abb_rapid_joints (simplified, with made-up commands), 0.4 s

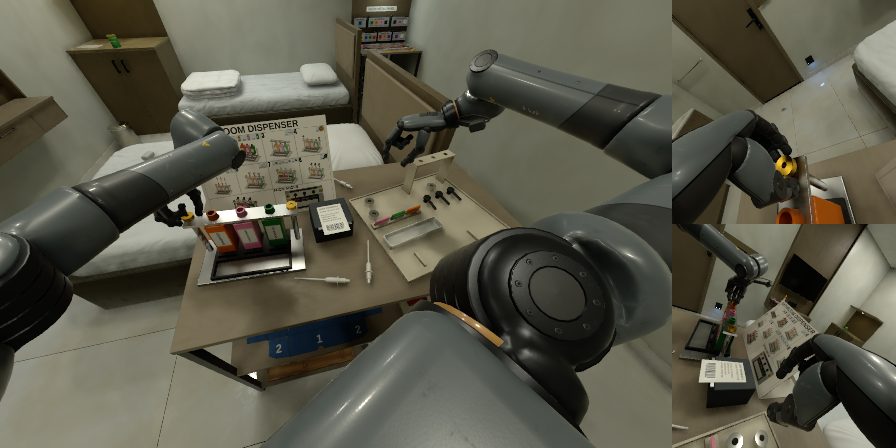R joints 107 132 -109 103 147 -60 -53, 432 -502 241, 16 30 -94, 82 48 29, 19, tips 17 22 124, 26 72 125, 6 44 75, -13 40 67. L joints 94 10 -85 51 76 -110 139, 654 3 159, -1 0 -100, -13 -99 0, 31, tips 17 -23 123, 26 -71 125, 6 -71 125, -13 -40 67. Torso joints 611. Base. Head -38 48. Camera 113 -49 564, 53 -41 -74, -61 -79 0
T_ROB_R: MoveAbsJ [106.5,131.7,-109.0,102.5,147.0,-59.8,-52.6], v10, fine, tool0;
T_ROB_R: g_MoveTo 19.3;
T_ROB_R: Set_thumb [16.5,21.8,123.9];
T_ROB_R: Set_index [25.7,71.5,125.3];
T_ROB_R: Set_middle [5.6,43.6,75.0];
T_ROB_R: Set_ring [-13.1,40.2,66.6];
T_ROB_L: MoveAbsJ [94.1,10.2,-85.4,51.4,76.0,-109.9,138.6], v10, fine, tool0;
T_ROB_L: g_MoveTo 31.2;
T_ROB_L: Set_thumb [16.6,-23.0,123.2];
T_ROB_L: Set_index [25.7,-70.6,124.7];
T_ROB_L: Set_middle [5.6,-70.8,124.6];
T_ROB_L: Set_ring [-13.1,-40.3,66.6];
Set_torso [611.3];
Set_base [0.0,0.0,0.0];
Set_head [-38.0,48.0];

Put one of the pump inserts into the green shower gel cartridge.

T_ROB_R: MoveAbsJ [106.6,131.7,-109.1,102.5,147.0,-59.8,-52.6], v10, fine, tool0;
T_ROB_R: g_MoveTo 19.4;
T_ROB_R: Set_thumb [16.4,21.8,124.0];
T_ROB_R: Set_index [25.9,71.6,125.3];
T_ROB_R: Set_middle [5.6,44.2,74.3];
T_ROB_R: Set_ring [-13.3,40.2,66.7];
T_ROB_L: MoveAbsJ [96.3,2.7,-88.6,36.8,82.1,-111.1,140.6], v150, fine, tool0;
T_ROB_L: Set_thumb [16.5,-23.1,123.2];
T_ROB_L: Set_index [25.3,-71.4,124.7];
T_ROB_L: Set_middle [5.6,-70.7,124.7];
T_ROB_L: Set_ring [-13.3,-39.9,66.8];
